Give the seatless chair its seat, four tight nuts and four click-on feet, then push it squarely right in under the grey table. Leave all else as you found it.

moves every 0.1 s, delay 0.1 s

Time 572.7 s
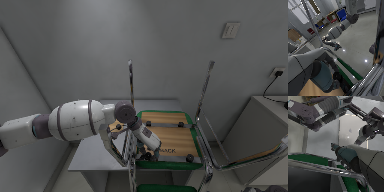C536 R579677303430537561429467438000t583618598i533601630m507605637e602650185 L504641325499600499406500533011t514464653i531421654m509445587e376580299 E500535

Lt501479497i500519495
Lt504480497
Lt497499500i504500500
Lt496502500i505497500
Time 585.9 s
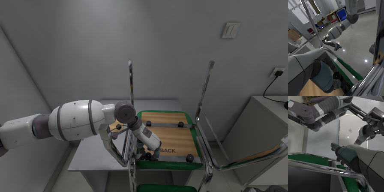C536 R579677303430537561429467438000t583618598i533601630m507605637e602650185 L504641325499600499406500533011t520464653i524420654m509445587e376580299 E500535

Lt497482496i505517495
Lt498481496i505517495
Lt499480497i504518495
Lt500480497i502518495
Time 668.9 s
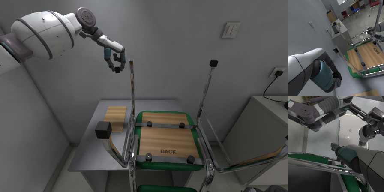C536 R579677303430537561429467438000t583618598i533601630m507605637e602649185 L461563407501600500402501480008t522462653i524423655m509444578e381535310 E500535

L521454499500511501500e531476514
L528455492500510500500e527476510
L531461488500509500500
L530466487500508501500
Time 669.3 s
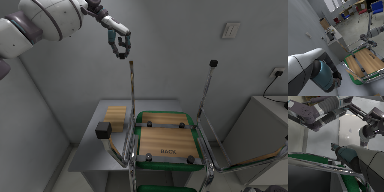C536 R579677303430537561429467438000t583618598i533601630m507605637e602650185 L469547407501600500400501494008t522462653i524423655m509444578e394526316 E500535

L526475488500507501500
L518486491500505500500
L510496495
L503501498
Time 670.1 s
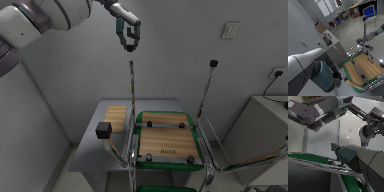C536 R579677303430537561429467438000t583618598i533601630m507605637e602650185 L481536402500600500400500504008t522462653i524423655m509444578e402520318 E500535

L500502499
L500504498
L500505497500499500500
L500505497
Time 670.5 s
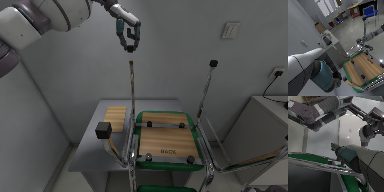C536 R579677303430537561429467438000t583618598i533601630m507605637e602650185 L481537401500600500400500504008t522462653i524423655m509444578e401521318 E500535

L501505496500499500500
L502505496500499500500
L501505497
L501505497499499500500e495498498
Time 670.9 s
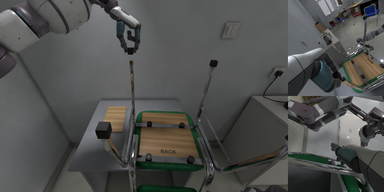C536 R579677303430537561429467438000t583618598i533601630m507605637e602650185 L481539400500600500400500502008t522462653i524423655m509444578e399522318 E500535

L500504497499498500500e494498497
L500504497
L500505497
L501506499
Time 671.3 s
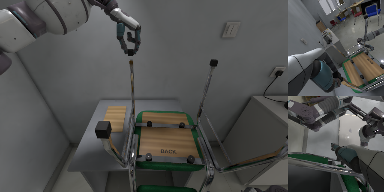C536 R579676303430537561429467438000t583618598i533601630m507605637e602649185 L482540398500600500400500500008t522462653i524423655m509444578e397522317 E500535

L500506500
L500506501
L500506500
L500506500
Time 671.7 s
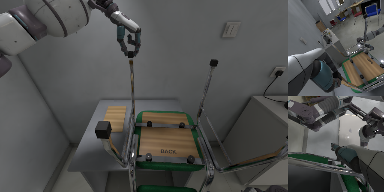C536 R579676302430537561429467438000t583618598i533601630m507605637e602649185 L482543398500600500400500501008t522462653i524423655m509444578e396523316 E500535

L500506500
L500506500
L500506500
L500506500
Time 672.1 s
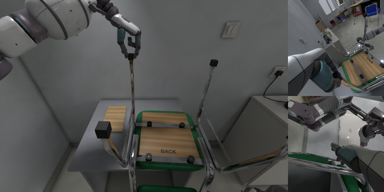C536 R579676302430537561429467438000t583618598i533601630m507605637e602649185 L482545398500600500400500501008t522462653i524423655m509444578e395525316 E500535

L500506500
L500506500
L500506500t506472490i504527489
L500506500
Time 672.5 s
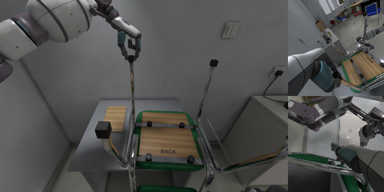C536 R579676302430537561429467438000t583618598i533601630m507605637e602649185 L482548398500600500400500501008t522462653i524423655m509444578e395526316 E500535

L500506500
L500505500
L500506500
L500506500
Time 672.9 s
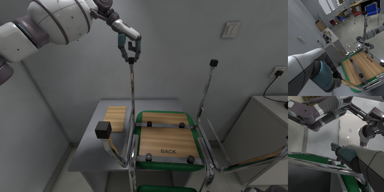C536 R579676302430537561429467438000t583618598i533601630m507605637e602649185 L482550398500600500400500501008t523462653i524423655m509444578e394528316 E500535

L500507500
L500508500
L500510500
L500500501
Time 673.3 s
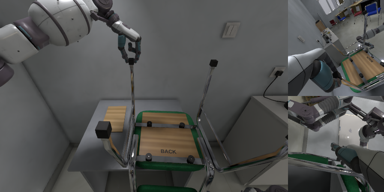C536 R579676303430537561429467438000t583618598i533601630m507605637e602650185 L482551398500600500400500501008t522462653i524423654m509444578e394529317 E500535

L500500501
Lt502473490i505528489
hold
hold
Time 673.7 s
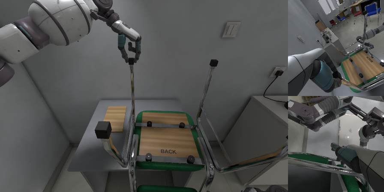C536 R579676302430537561429467438000t583618598i533601630m507605637e602649185 L482551398500600500400500501008t522462653i524423654m509444578e394529316 E500535

hold
L500502500t504465486i507535484
L500504500t504462485i507537483
L500506500t505462484i507538482
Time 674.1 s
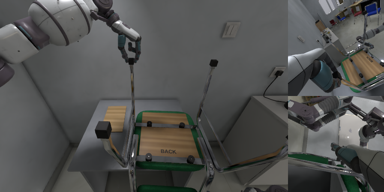C536 R579676303430537561429467438000t583618598i533601630m507605637e602649185 L482551398500600500400500501008t521462653i524424654m509444578e394529316 E500535

L500509500
L500511501
L500513501
L500515501
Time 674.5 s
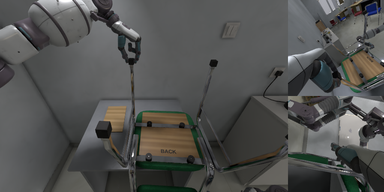C536 R579676303430537561429467438000t583618598i533601630m507605637e602650185 L482551398501600500400501500007t521461652i525423655m509444578e394529317 E500535

L500517501
L500519501
L501521501
L500502502
